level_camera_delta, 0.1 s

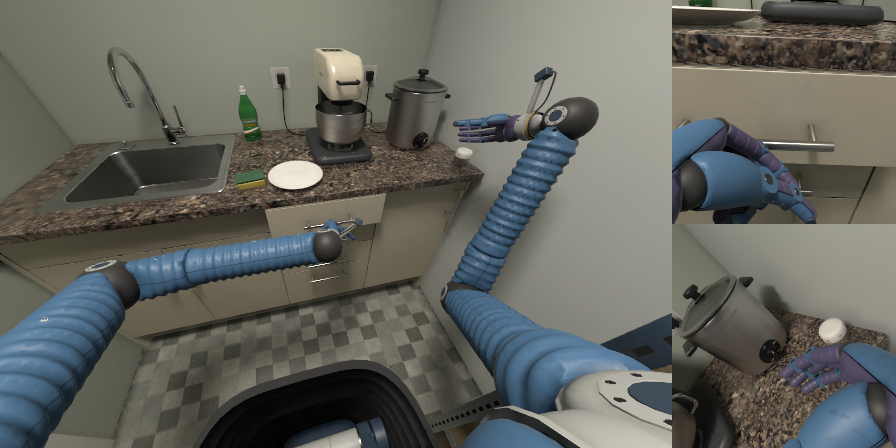R 371 239 676, -81 27 51, 58 41 71, 116, tips 15 -27 139, 23 111 142, 6 111 142, -11 111 137. L 59 584 560, 58 71 39, 56 0 -83, 3, tips 17 -29 144, 15 -59 142, 6 -35 81, -8 -32 70. Camera 1362, 1 68 73, 100 -2 0

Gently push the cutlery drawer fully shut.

R500500500 L494500522500500500501t499505498i499498501m500500500r500500500
